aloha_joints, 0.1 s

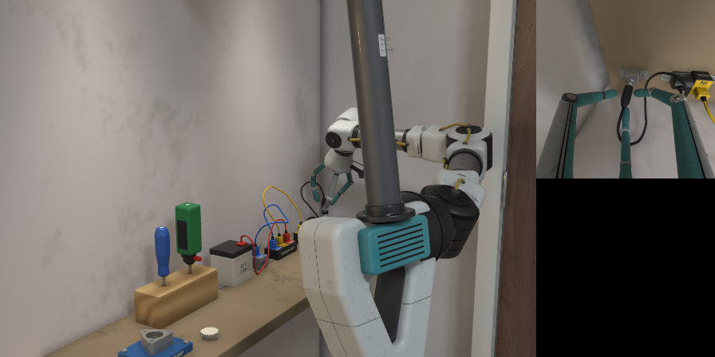R joints 124 66 -114 82 83 -63 -57, 754 -593 87, 49 -13 -86, 26 97 0, 36, tips 0 -24 199, 21 12 199, -21 12 199. Torso joints 229. Base. Camera -611 755 590, 75 -62 -22, -64 -77 -2
[2.160, 1.149, -1.997, 1.430, 1.457, -1.107, -1.000, 0.20, 0.000, -0.024, 0.199, 0.021, 0.012, 0.199, -0.021, 0.012, 0.199, 0.229, 0.000, 0.000, 0.000]

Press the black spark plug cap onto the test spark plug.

[2.129, 0.958, -1.965, 1.094, 1.676, -1.313, -1.202, 0.21, 0.000, -0.025, 0.199, 0.021, 0.012, 0.199, -0.022, 0.013, 0.200, 0.229, 0.000, 0.000, 0.000]
